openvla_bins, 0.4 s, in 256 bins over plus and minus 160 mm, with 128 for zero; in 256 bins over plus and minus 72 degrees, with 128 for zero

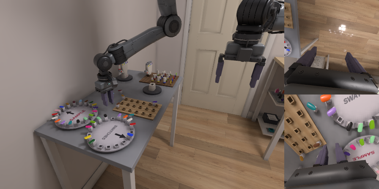R -173 38 801, 2 88 47, -65 37 -67, 26. L 312 -47 527, 2 88 47, 92 17 -36, 94. Base. Camera 477, -2 -88 -47

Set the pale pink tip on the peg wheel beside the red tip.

127 101 186 127 92 109 71 128 128 128 128 128 128 255 128 128 128
